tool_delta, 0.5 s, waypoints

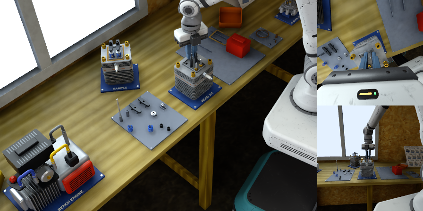R 55 1092 1238, 0 100 0, 91 0 41, 12. Base. Camera 1247, -4 74 67, 100 6 0

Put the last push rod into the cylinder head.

R495469452500500499503 B500500500
